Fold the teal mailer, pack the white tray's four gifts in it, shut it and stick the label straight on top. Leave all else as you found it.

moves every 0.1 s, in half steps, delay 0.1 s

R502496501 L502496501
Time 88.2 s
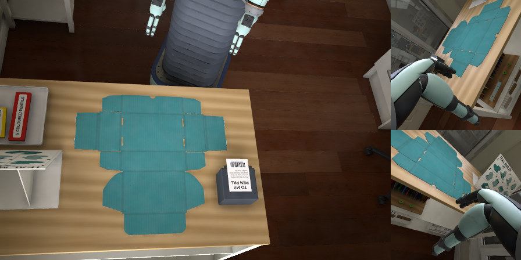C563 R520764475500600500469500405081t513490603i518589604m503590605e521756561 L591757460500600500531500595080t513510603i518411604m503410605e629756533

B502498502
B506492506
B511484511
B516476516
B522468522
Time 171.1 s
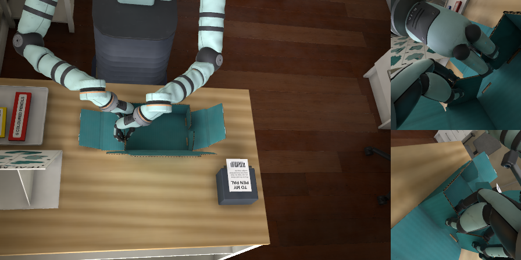C563 R500794392501599487600500508000t515534604i518544605m501543605e420762438 L501791374502596471600500507000t511466604i519456605m503456605e568762442

R497476529t498526486m503489493 L499510523
R497476539 L499510517
R497480542t497526486m502491494e487504510 L500510513
R498488527m500493497 L500508510
R500494510 L501506506503500500500
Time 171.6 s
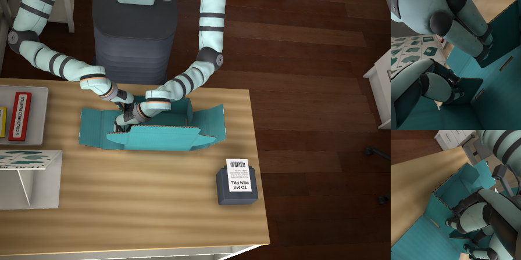C563 R499789400501599485600500507000t514534604i518544605m505542603e416762440 L501793378502596473600500507000t512466604i519456605m503456605e569764444

hold
hold
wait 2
Lt508472485i497517490
R500496500
hold
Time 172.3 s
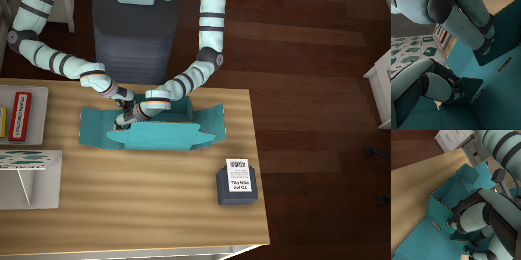C563 R499789401501599486600500507000t513534604i518544605m504543604e416762440 L500793379502596473600500507000t512466604i519456605m503457605e569764444

hold
hold
R500496503t498514494i499491496m500496498
R501494506t501500500i500499500m500499500
R501494506t500499500i500501500m500501500
R499494504t500499500i500502500m500502500
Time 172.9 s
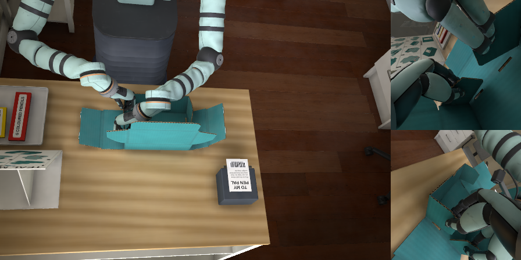C563 R499788401501599486600500507000t514532605i518545605m504543604e415762440 L500793379502596474600500507000t512466604i518456604m503457605e569764444

Rt499499500i500502500m500503500
Rt499498500i500503500m500503500
Rt499492500i500508500m500509501
Rt499487500i500513500m500514501
Rt499483500i500517500m500516501
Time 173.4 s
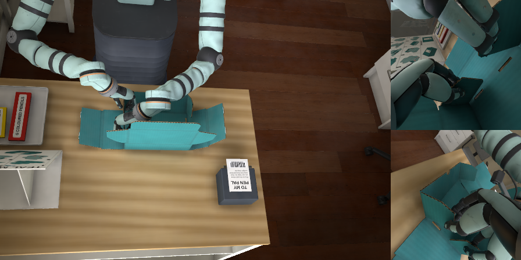C563 R498788401501599486600500507012t513527605i518551605m504551605e415762440 L500793379502596474600500507000t512466604i518456604m503457605e569764444

Rt500482500i499518500m500517500
R500486503t500482500i499518500m500519500
R496450507501500496500t500482500i500518500m500519500 Lt509472485i498517491
R490432510505500488500t500482499i500514500m500519500
R480458509508500478500t500487498i500510499m500513499
